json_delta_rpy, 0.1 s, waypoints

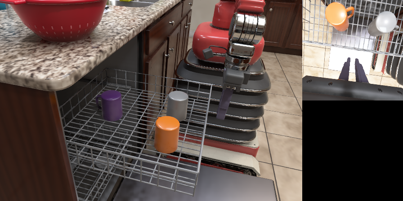R 3 618 112, 5 0 -100, 0 -100 0, 17. Camera 58 1279 533, 23 -82 -52, -96 -28 3

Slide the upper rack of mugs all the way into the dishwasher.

{"arm": {"position": {"x": 2.1, "y": 1.4, "z": -29.9}, "rotation": {"roll": 0.3, "pitch": 0.1, "yaw": 0.2}, "grip": 0.00}}
